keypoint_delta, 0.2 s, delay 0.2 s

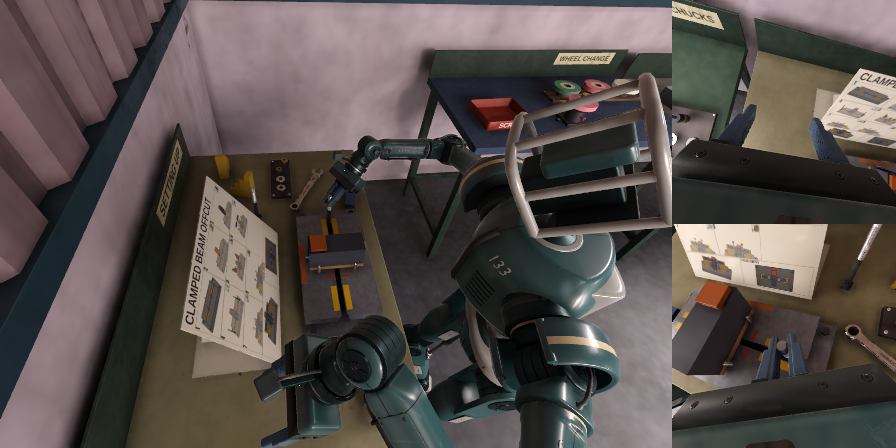R 17 758 762, -57 70 -43, -61 0 79, 11. L -63 533 124, -58 81 -8, -13 0 99, 74. Base. Camera 896, 4 75 66, 100 -5 0

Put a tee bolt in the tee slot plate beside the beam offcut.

R509501431494500509508500491 L500500500 B500500500
